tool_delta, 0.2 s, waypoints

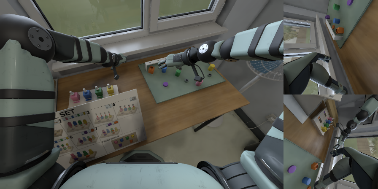R 142 403 416, 7 87 49, -99 0 16, 81, tips 12 -11 103, 20 89 104, 5 90 105, -8 34 55. L -141 490 531, -37 83 41, -72 2 -69, 81, tips 12 11 103, 20 -89 104, 5 -89 105, -8 -34 55. Base. Head 0 57. Camera 1399, 0 84 54, 100 0 0

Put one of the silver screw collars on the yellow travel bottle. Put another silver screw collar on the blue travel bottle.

R500500500500500500499t500500500i500500500m500500500r500500500 L500500500t500500500i499500500m500500500r500500499 B520459491 E500500
